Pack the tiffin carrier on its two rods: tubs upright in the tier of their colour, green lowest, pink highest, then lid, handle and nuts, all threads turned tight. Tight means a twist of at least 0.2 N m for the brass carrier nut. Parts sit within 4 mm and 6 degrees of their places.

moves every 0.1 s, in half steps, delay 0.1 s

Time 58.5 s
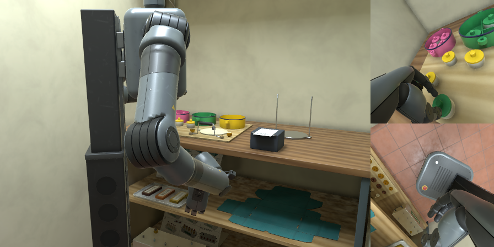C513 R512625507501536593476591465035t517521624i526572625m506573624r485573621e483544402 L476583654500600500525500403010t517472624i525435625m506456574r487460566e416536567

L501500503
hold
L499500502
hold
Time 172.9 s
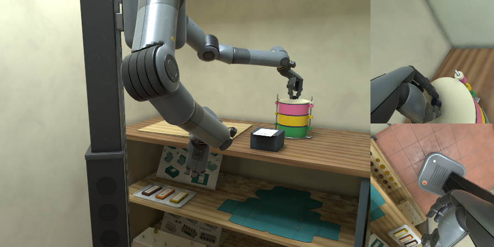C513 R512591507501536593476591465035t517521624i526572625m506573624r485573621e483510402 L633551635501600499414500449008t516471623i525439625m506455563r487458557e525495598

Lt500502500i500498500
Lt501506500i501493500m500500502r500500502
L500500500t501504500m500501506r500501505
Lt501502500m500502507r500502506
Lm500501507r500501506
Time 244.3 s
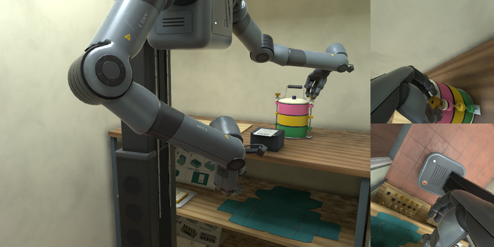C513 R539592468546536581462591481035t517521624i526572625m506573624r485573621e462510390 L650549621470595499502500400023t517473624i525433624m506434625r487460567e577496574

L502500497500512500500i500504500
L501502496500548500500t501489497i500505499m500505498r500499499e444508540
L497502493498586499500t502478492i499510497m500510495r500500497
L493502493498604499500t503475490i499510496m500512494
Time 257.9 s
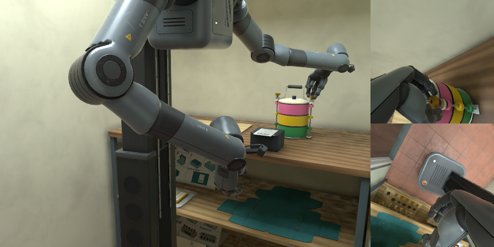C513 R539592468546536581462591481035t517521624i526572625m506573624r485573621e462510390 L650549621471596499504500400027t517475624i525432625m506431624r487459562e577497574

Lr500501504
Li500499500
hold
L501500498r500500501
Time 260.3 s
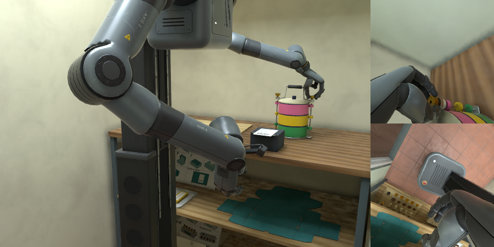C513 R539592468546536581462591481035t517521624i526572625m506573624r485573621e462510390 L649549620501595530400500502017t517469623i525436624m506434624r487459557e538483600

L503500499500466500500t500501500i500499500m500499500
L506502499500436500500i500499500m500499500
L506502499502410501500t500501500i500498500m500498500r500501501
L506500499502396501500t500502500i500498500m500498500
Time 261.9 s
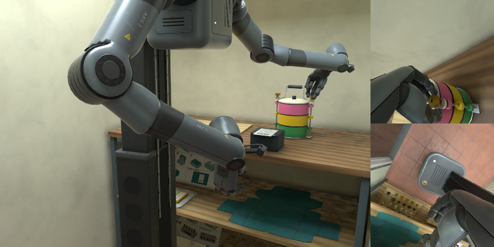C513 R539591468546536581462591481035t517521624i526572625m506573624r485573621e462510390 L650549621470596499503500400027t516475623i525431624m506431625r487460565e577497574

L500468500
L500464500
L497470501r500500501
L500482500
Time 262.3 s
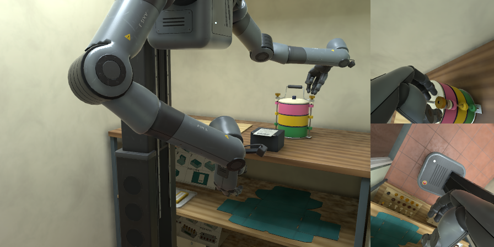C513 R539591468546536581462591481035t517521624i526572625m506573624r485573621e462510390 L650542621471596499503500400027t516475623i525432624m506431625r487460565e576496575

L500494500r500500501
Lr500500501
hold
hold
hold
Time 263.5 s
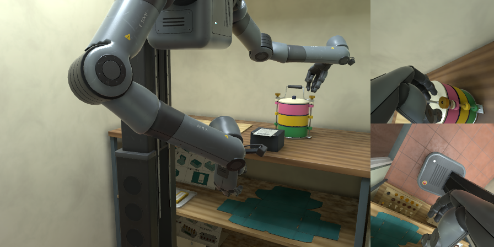C513 R539592468546536581462591481035t517521624i526572625m506573624r485573621e462510390 L650541621470596499503500400030t516477623i526430624m506430625r487460566e576496576

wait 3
L502498504501498498500
L504498508503496499500
L503508507
L501518503500498500500
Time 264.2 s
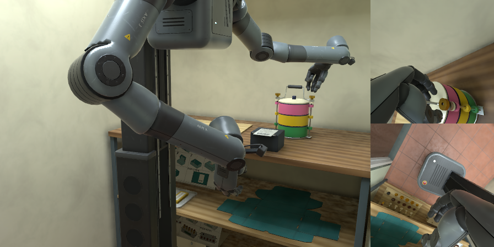C513 R539591468546536581462591481035t517521624i526572625m506573624r485573621e462510390 L650541622471596499505501400030t516477623i526430624m506430625r487460566e577495575

L500514500
hold
hold
L499520497m500501500
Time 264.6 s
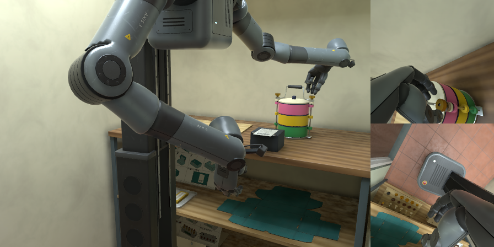C513 R539591468546536581462591481035t517521624i526572625m506573624r485573621e462510390 L650544622471596499505501400030t516477623i526430624m506430625r487460566e578495574

L498538496t501495499i500502500m500503499
L499528497t500498500i500501500m500501500
L501508498t501495499i500502499m500502499
Lt500501500i500500501m500499500
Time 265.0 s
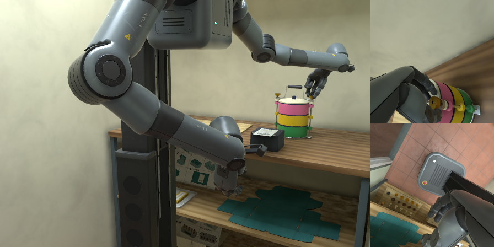C513 R539592468546536581462591481035t517521624i526572625m506573624r485573621e462510390 L650549621471596499505501400026t517474623i525431624m506432624r487460566e578496573

Li500499500
Lt500500501i500501501m500502501
L497500501499502502500t500497501i499506500m500504501
L497502501499504502500i500505500m500505500
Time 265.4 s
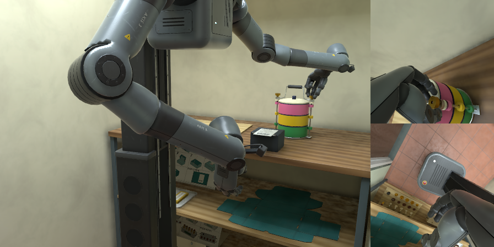C513 R539591468546536581462591481035t517521624i526572625m506573624r485573621e462510390 L650549621471596499505500400026t517474623i525432625m506432625r487460566e578496573

Lt500499500i500502500m500501500
L499500497498510499500t501494498i500504498m500503498r500500499
L499500494498542499500t501487496i499507497m500505497r500500497e447512539
L498502492498576499500t501485496i499508498m500507497
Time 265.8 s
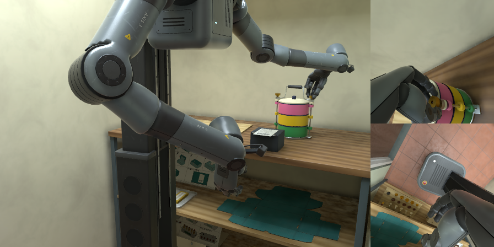C513 R539592468546536581462591481035t517521624i526572625m506573624r485573621e462510390 L650549621470596501496500400019t517471623i525435625m506435624r487460566e572498577

L496500492498592499500t502482494i499510497m500509496r500500497
L493500493498594499500t503476491i499514496m500512495r500500497
L495502494498594499500t503475490i499515495m500514494
L495502494498594499500i499516494r500500497e416464552
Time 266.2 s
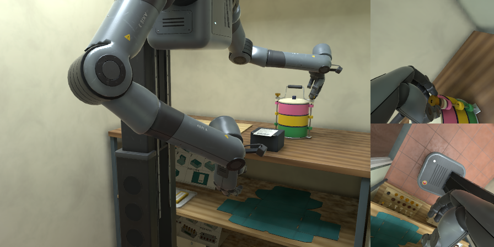C513 R539591468546536581462591481035t517521624i526572625m506573624r485573621e462510390 L650549621480595522427500432016t517468622i525435624m506436624r487460561e551497590

L493502496498594499500t503477491i499515495m500513495
L494502498498588499500t503479492i499514496r500499497
L497502501498554499500t503480492i499513496m500512495
Lt503481493i499512496m500511495r500499498
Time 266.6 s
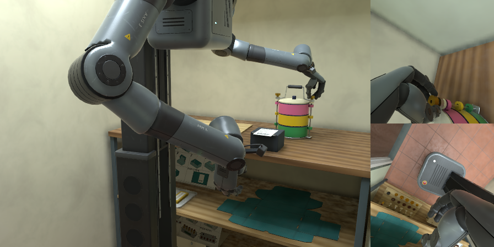C513 R539591468546536581462591481035t517521624i526572625m506573624r485573621e462510390 L649549620495595530402500483016t517468623i525435624m506436624r487459559e539488598

Lt502483494m500510496r500499498
L500502500t502483495i499510497
L501500498500500500500r500499499
hold
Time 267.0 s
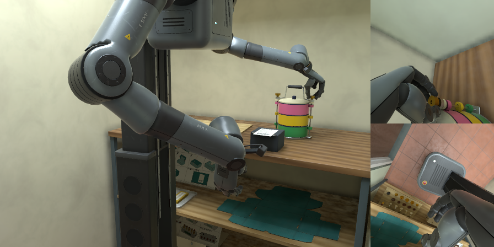C513 R539592468546536581462591481035t517521624i526572625m506573624r485573621e462510390 L650549620496595530401501486017t516469623i525436624m506436624r486458556e539488598

Lt503482494
hold
Lt503485495i499508498m500508497
L501500498499486502500t501494498i500503499m500503499
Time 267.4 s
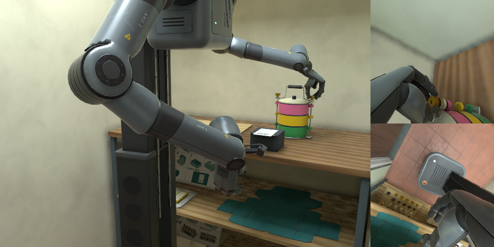C513 R539591468546536581462591481035t517521624i526572625m506573624r485573621e462510390 L650549620497595530401501487017t516469623i525436624m506436624r486457556e539488598

L501500498499472502500t500501500i500499500m500499500
L503502499499446502500t500501500i500499500
L504502501500418500500t501502500i500498500m500499500
L506502502502404501500t500502500i500498500m500499500
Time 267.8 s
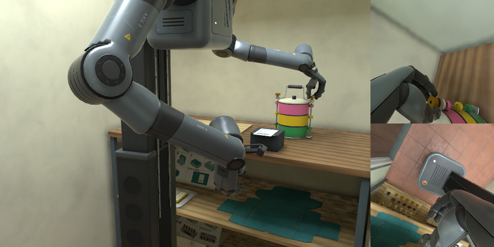C513 R539591468546536581462591481035t517521624i526572625m506573624r485573621e462510390 L650549620486596525413500450021t516471623i525434624m506433625r486457556e546494593

L505500503502402501500t500502500i500498500m500499499
L504498505502402501500e596516447
L504498505503402502500i500501500
L504496505503410502500i500501500
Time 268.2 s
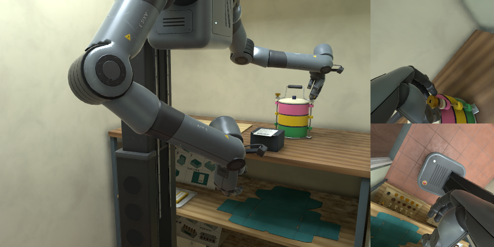C513 R539591468546536581462591481035t517521624i526572625m506573624r485573621e462510390 L650550621472596509468499405025t516473623i525432624m506432624r486457556e565499581

L502496504502424501500t500501500r500501502
L499496502502452501500
hold
hold
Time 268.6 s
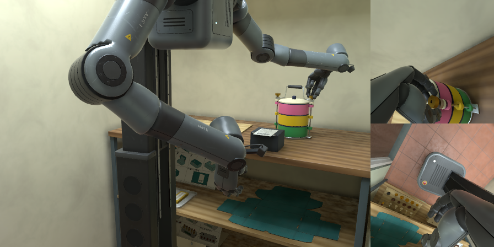C513 R539592468546536581462591481035t517521624i526572625m506573624r485573621e462510390 L650549621470596498505500400025t515474623i525433624m506432624r487458558e577496573

hold
hold
L501484498
L501470498
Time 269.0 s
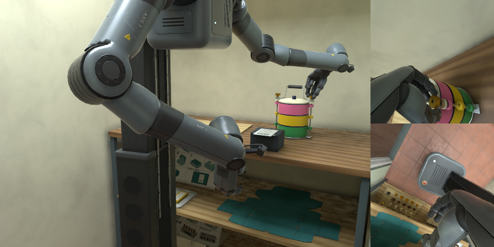C513 R539592468546536581462591481035t517521624i526572625m506573624r485573621e462510390 L650548621470596498505500400025t515474623i525432625m506432624r487458558e577496574

L500464500
L499468502m500500501r500500501
L499480502t501501501i500499500r500501505
Lr500501505
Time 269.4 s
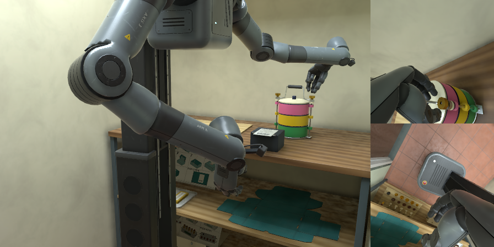C513 R539591468546536581462591481035t517521624i526572625m506573624r485573621e462510390 L650542621471596498505500400026t516474623i525432624m506432624r487459561e577495575

Lr500501505
Li500499500r500500504
Lt500502500i500498500m500498500r500500503
hold
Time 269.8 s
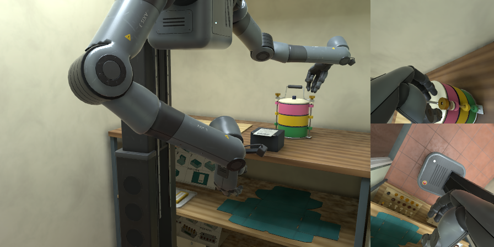C513 R539592468546536581462591481035t517521624i526572625m506573624r485573621e462510390 L650542621470596498505500400029t516476624i526431624m506431625r487459566e577495575

hold
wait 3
L502498504
L504498505
L502506504
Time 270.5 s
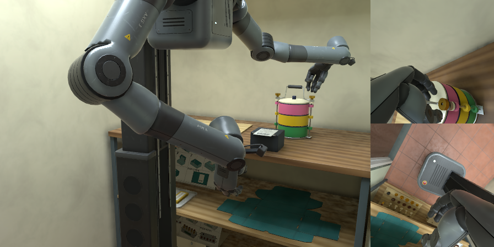C513 R539591468546536581462591481035t517521624i526572625m506573624r485573621e462510390 L651542622471596498505500400030t516477624i526430624m506430625r487459566e578495575

L501516503502498501500
L500514500
hold
hold
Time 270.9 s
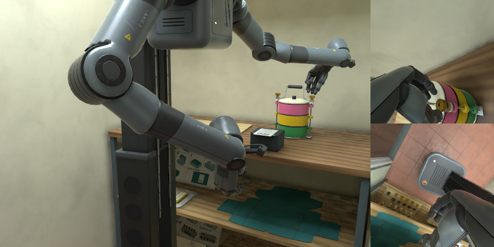C513 R539592468546536581462591481035t517521624i526572625m506573624r485573621e462510390 L651544622470595499506500400030t516477624i526430624m506430625r487459566e578495574

hold
L497520498499502497500t501498500
L498538496i500501500m500501500
L498528496
L501508498
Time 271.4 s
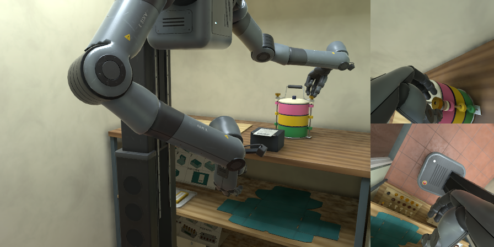C513 R539591468546536581462591481035t517521624i526572625m506573624r485573621e462510390 L650549621471596499505500400029t517475624i526430624m506430625r487459566e578497573

Lm500501500
hold
Lt500497500i500502500m500503500
L497500501500502500500t500495500i500504500m500505500
L497500501500504500500t500495500i500504500m500505500
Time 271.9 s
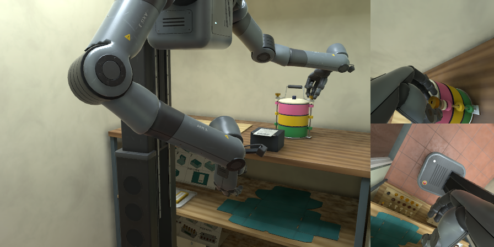C513 R539591468546536581462591481035t517521624i526572625m506573624r485573621e462510390 L650549621471596499505500400025t517473624i525432624m506433625r487459566e577497573

L498500499500504500500i500504500
L499500497500510500500t501489497i500505499m500504498r500500499
L499502494499542502500t502477492i499510497m500510496r500500497
L498502492499576502500t502475490i499512496m500511495e415512558
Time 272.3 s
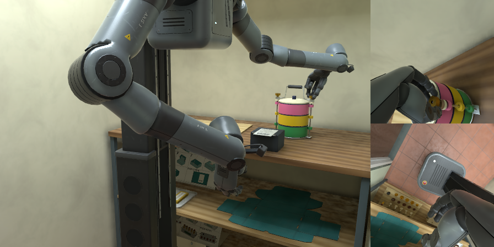C513 R539592468546536581462591481035t517521624i526572625m506573624r485573621e462510390 L650549621471596501496500400018t517470624i525435625m506436624r487459566e572499577

L496500492498592499500t502480493i499510497r500500497
L495502494498596499500t502482494m500510496r500500497
L493502496498594499500t501484495
L492502497498594499500t501485495i499509497m500509496r500500497
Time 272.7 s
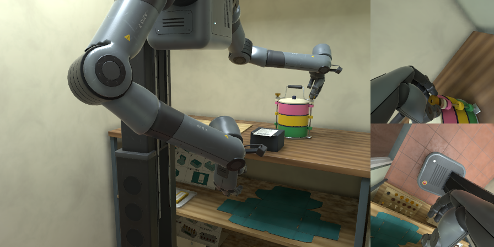C513 R539591468546536581462591481035t517521624i526572625m506573624r485573621e462510390 L650549621478595520433500426016t518468623i525434625m506435624r487459562e551497590

L494502498497594501500t501486495e428454545
L494502501497588501500m500508496r500499497
L497502501498554499500
Lt501482494i499509497m500509496r500499498
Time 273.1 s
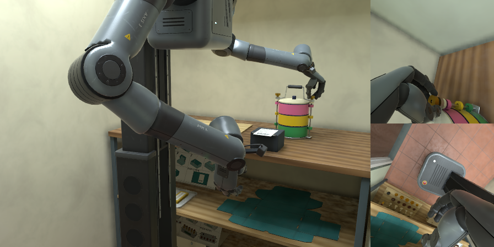C513 R538591468546536581462591481035t517521624i526572625m506573624r485573621e462510390 L649549620496595530401500486017t517468623i525435624m506435624r487459558e539488598

Lt502479493i499511497m500511496r500499499
Lt502477491i499512496m500512495r500499499
Lt502482494i499509497m500509496
L500500500500486500500t501494498i500503499m500503499
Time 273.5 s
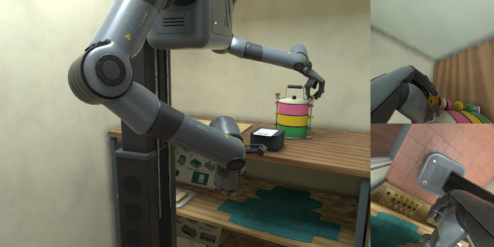C513 R539591468546536581462591481035t517521624i526572625m506573624r485573621e462510390 L649549620496595530401500486016t517468623i525435624m506436624r486457557e539488598

L502500501500468500500t500501500i500499500m500499500r500501501
L502502501500440500500t500502500i500499500m500499500
L504502501500416500500t500502500i500498500m500498500e555540465
L506500502502406501500
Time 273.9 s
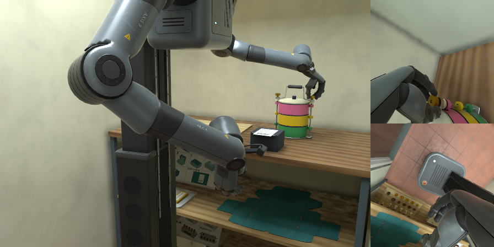C513 R539591468546536581462591481035t517521624i526572625m506573624r485573621e462510390 L649549620487596526410500455021t516470623i525433624m506433624r487458558e546495593

L507500504502402501500i500499500
L505498503502402501500
L504496505502404501500
L502496504502414501500
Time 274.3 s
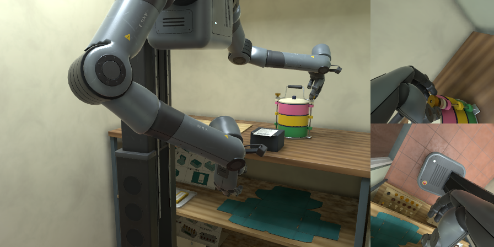C513 R539591468546536581462591481035t517521624i526572625m506573624r485573621e462510390 L650550621472596508472500404024t516472623i525432624m506432624r487458558e566499580

L501498503502432501500t501500500i500501500
L501498503502460501500i500502500
L499498502t500502500i500501500r500501503
Lt500502500
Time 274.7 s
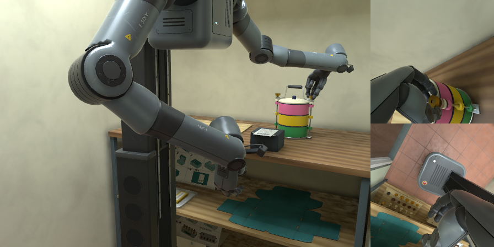C513 R539592468546536581462591481035t517521624i526572625m506573624r485573621e462510390 L650550621471596499504500400023t517472623i525432624m506432624r487458558e577497573

hold
hold
hold
L503500499500502500500t500497500i500503500m500504500r500500506
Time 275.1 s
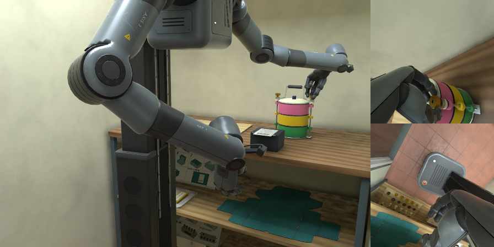C513 R539591468546536581462591481035t517521624i526572625m506573624r485573621e462510390 L650549621471596499504500400025t517474623i525432624m506432624r487459561e577497573

L504500501499504502500
Li500503500m500504500r500500505
L502500497500510500500t500497500i500501500m500501500
L502500494500542500500t502484495i499507498m500507497r500500498e446510536
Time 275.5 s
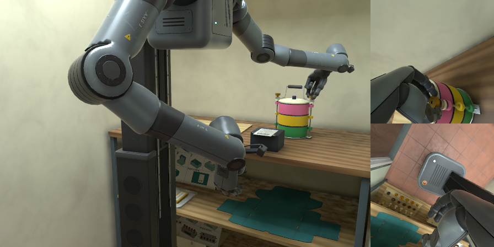C513 R539591468546536581462591481035t517521624i526572625m506573624r485573621e462510390 L650549621470595499501500400021t517472623i525434624m506435625r487460566e576497574

L498502492500576500500t503473490i499513496m500513494r500500497
L496502492498592499500t503478492i499510497m500512495
L493502496498594499500t503477491i499512496m500513494r500500497
L492502497497594501500t503475490i499513495m500515493r500500497
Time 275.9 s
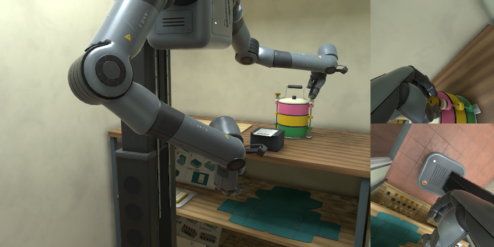C513 R539591468546536581462591481035t517521624i526572625m506573624r485573621e462510390 L650549621475595516447500415016t517468622i525435624m506435624r487459564e556498587

L494502498497594501500i499514495
L494502501497594501500i499513496m500514494r500500497e429454548
L494502501498586499500t503476490
L498502503498552499500t503477491i499511496m500513494r500499497
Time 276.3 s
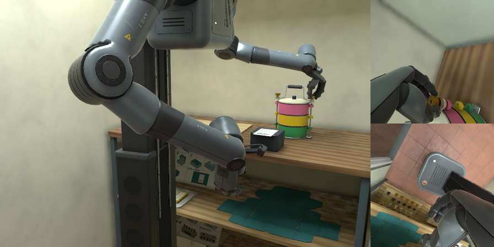C513 R539591468546536581462591481035t517521624i526572625m506573624r485573621e462510390 L649549620493595530402500479016t517468622i525436624m506436624r487459560e540489597

L501502503498518499500t502479492i499511497m500513495
Lm500512495r500499498
Lt502479492i499510497r500499498
L502502501500496500500t501484495i499507498m500509497r500499499
